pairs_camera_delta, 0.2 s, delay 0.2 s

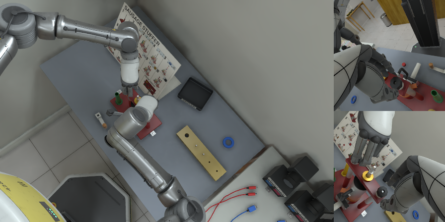R -86 1 1087, -6 31 95, 47 -83 30, 22, tips 14 24 135, 16 77 136, 7 47 80, -11 44 71. L -157 -104 1139, -6 31 95, -7 -95 31, 38, tips 14 -24 134, 26 -78 135, 7 -78 136, -11 -43 71. Base. Camera 1340, 7 -31 -95

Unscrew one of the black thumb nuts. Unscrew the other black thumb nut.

R: position x=+4 y=-2 z=+10 grip=-1 thumb thumb_x=+0 thumb_y=+0 thumb_z=+0 index index_x=+0 index_y=+0 index_z=+0 middle middle_x=+0 middle_y=+0 middle_z=+1 ring ring_x=+0 ring_y=-1 ring_z=+0 | L: position x=+0 y=+1 z=-1 rotation rx=-2.0 ry=+9.4 rz=+32.1 grip=-1 thumb thumb_x=+0 thumb_y=+0 thumb_z=+0 middle middle_x=+0 middle_y=+0 middle_z=+0 ring ring_x=+0 ring_y=+0 ring_z=+0 | base forward=+0 left=+0 turn_left=+0.0
